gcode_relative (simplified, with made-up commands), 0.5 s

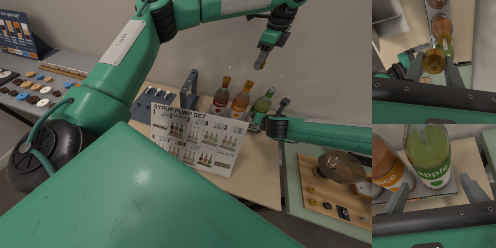R 670 -26 169, 74 22 -63, 28 -96 0, 90. L 682 90 402, -1 -1 -100, 100 -6 -1, 36. Base. Head 35 54. Camera 116 42 690, 47 33 -82, 57 -82 0

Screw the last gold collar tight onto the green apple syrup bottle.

T1 G91 G1 X-0.1 Y-1.2 Z0.1
T2 G91 G1 X41.5 Y-66.4 Z-6.2 A0.3 B0.0 C18.7 S26.3
